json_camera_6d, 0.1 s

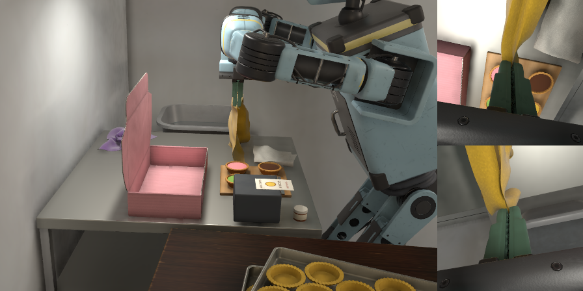R 60 -192 1656, -4 94 35, -100 -5 1, 1. L 55 -130 1475, -3 94 35, 100 4 -2, 2. Base. Camera 580, 3 -94 -35
{"right": {"position": [0.060, -0.192, 1.656], "rotation": [-0.027, 0.347, -0.937, -0.999, -0.048, 0.011], "gripper": 0.001}, "left": {"position": [0.055, -0.130, 1.475], "rotation": [0.031, -0.345, 0.938, 0.999, 0.041, -0.019], "gripper": 0.002}, "base": [0.000, 0.000, 0.000]}

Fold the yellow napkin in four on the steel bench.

{"right": {"position": [0.043, -0.178, 1.664], "rotation": [-0.027, 0.353, -0.935, -0.999, -0.049, 0.011], "gripper": 0.000}, "left": {"position": [0.039, -0.115, 1.480], "rotation": [0.032, -0.341, 0.939, 0.999, 0.043, -0.019], "gripper": 0.000}, "base": [0.000, 0.000, 0.000]}
